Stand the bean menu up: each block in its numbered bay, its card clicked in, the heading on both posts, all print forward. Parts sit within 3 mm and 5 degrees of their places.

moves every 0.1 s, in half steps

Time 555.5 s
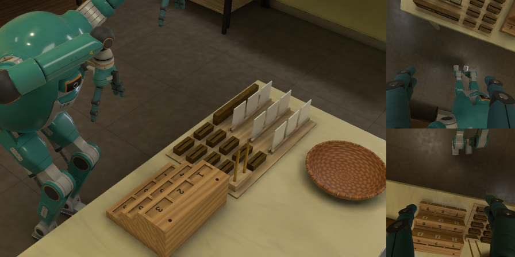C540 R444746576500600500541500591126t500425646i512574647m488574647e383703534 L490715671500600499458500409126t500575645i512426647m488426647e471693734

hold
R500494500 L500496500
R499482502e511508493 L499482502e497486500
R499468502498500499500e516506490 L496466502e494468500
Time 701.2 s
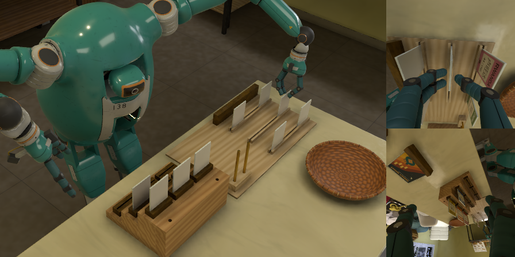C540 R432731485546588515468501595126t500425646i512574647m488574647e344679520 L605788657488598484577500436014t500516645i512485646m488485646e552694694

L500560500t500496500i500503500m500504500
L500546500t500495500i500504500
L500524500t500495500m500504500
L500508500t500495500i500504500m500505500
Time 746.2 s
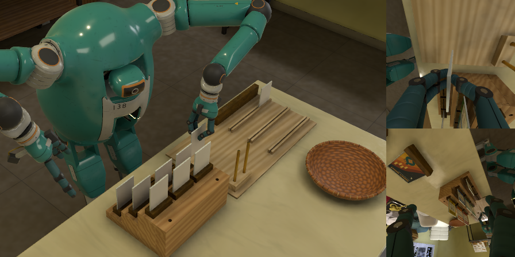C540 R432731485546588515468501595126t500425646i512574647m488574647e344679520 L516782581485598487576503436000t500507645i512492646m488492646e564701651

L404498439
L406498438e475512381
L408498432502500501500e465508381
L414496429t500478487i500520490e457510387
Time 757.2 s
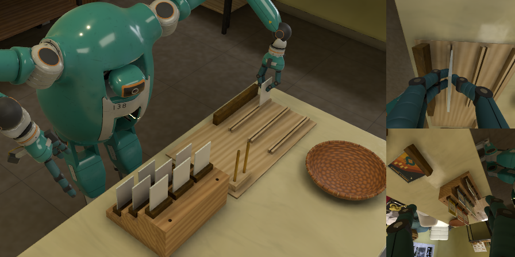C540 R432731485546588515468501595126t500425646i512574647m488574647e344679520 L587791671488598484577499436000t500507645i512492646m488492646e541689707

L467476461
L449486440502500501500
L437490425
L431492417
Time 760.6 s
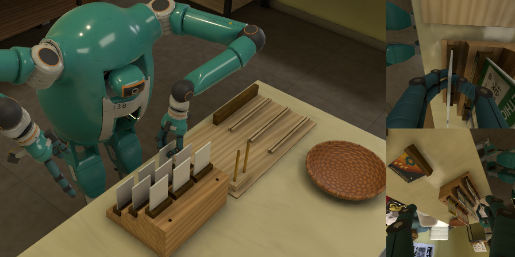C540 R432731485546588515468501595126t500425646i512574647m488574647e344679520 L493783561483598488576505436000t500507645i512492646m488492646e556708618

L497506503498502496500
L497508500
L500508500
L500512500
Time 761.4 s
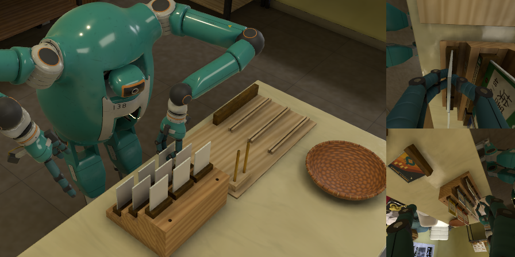C540 R432731485546588515468501595126t500425646i512574647m488574647e344679520 L492787562485598487576503435000t500507645i512492646m488492646e556710617

hold
hold
hold
L500508500
L500516500
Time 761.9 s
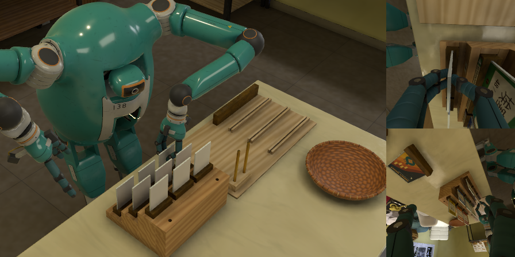C540 R432731485546588515468501595126t500425646i512574647m488574647e344679520 L492788561484598487576503435000t500507645i512492646m488492646e556710617

L500518500
L502518501
L502514501
hold
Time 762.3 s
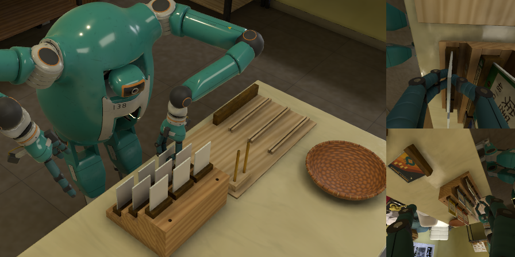C540 R432731485546588515468501595126t500425646i512574647m488574647e344679520 L492789561484598487576503435000t500507645i512492646m488492646e556712617

L499504502
L499498502
L500494500
L500490500
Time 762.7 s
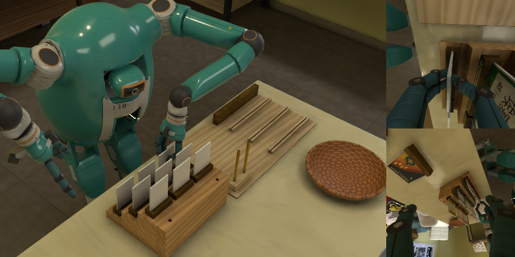C540 R432731485546588515468501595126t500425646i512574647m488574647e344679520 L492789562484598487576504435000t500507645i512492646m488492646e556711616

hold
L500496500
Lt500477487i500520490m500520490
hold
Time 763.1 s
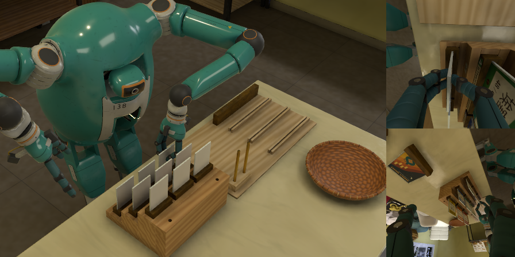C540 R432731485546588515468501595126t500425646i512574647m488574647e344679520 L492788562485598487576503435000t500507645i512492646m488492646e556711617

hold
L500504500t500488494i500510495m500510495
L500508500t500500499i500501500m500501500
Lt500501500i500499500m500498500
L500502500t500502500i500497500m500497500
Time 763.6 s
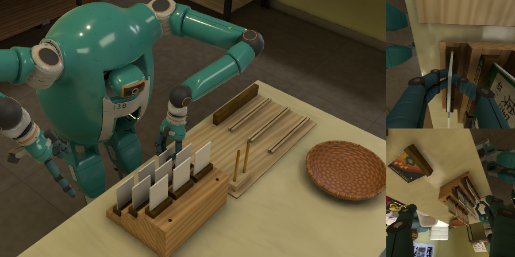C540 R432731485546588515468501595126t500425646i512574647m488574647e344679520 L492789562485598487576503435001t500509645i512491647m488491647e556712616

Lt500503500i500496500m500496500
Lt500506500i500494500m500494500
Lt500506500i500496500m500496500
hold
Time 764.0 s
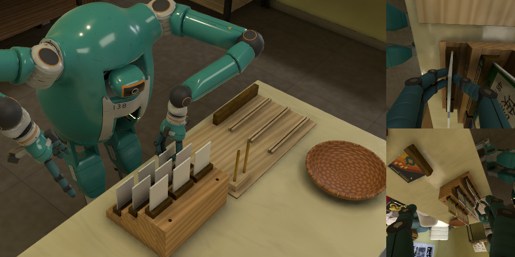C540 R432731485546588515468501595126t500425646i512574647m488574647e344679520 L492789562485598487576503435011t500514646i512486646m488486647e556712616

hold
L500498500
L500492500
L500482500
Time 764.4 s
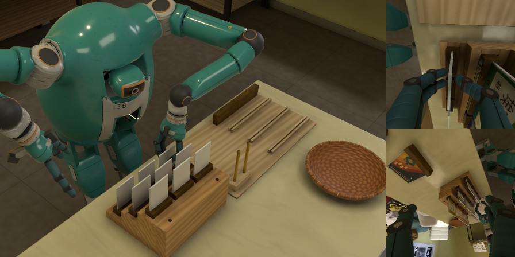C540 R432731485546588515468501595126t500425646i512574647m488574647e344679520 L492788562484598487576503435014t500516646i512485646m488485646e556711617

L500472500e500476500
L500456500e502466501
L500442500t500503500i500497500m500497500e502460504
L508446507502504494500
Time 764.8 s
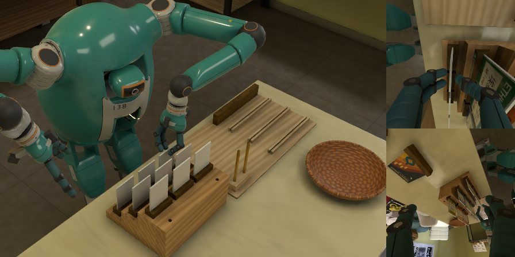C540 R432731485546588515468501595126t500425646i512574647m488574647e344680520 L492778562485598487576503435016t500517646i512484646m488484646e556705617

L516458511503508487500
L524470518505514478500t500501500m500499500
L530476520506518471500
L534480519506520468500
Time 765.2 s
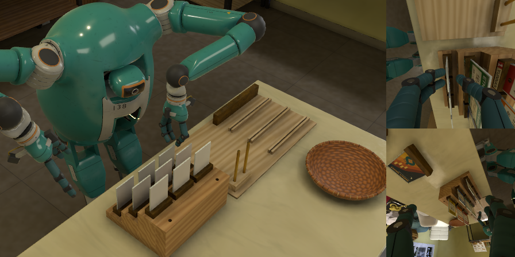C540 R432731485546588515468501595126t500425646i512574647m488574647e344679520 L498771566501600491568493427019t500519646i512482646m488482647e555696617

L537482516506520468500
L536486513506520468500
L535488509506522468500
L534492506507522467500
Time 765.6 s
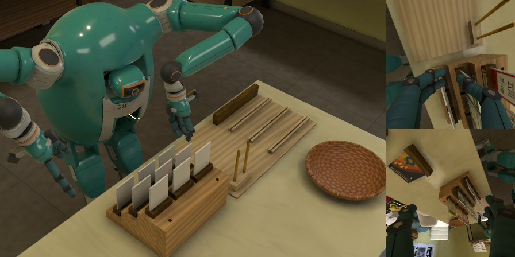C540 R432731485546588515468501595126t500425646i512574647m488574647e344680520 L507768568523597494552482417019t500519646i512482646m488482647e552690614

L536492501507520467500
L534494500506520468500
L534496497506520468500e475478476
L534498497506520468500
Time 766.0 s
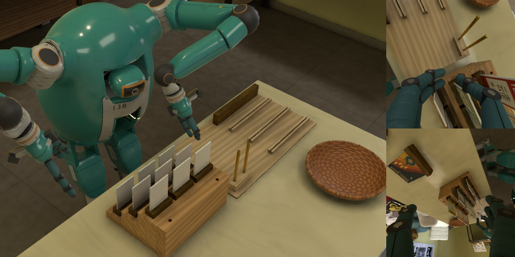C540 R432731485546588515468501595126t500425646i512574647m488574647e344679520 L515767568544589493534476409019t500519646i512482646m488482647e548686609

L534498495506520468500
L534502495506522468500
L535500493506522466500
L533500492506520466500
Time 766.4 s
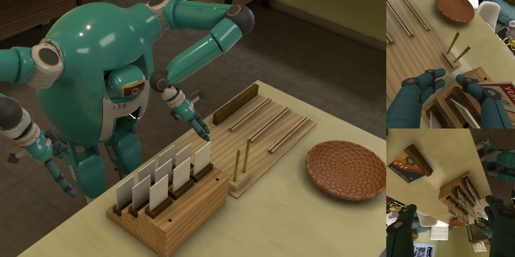C540 R432731485546588515468501595126t500425646i512574647m488574647e344679520 L523767567563576488513474404019t500519646i512482646m488482647e543684604

L532502493506520468500
L533504492506520468500
L533506492506522468500
L532504490506520468500
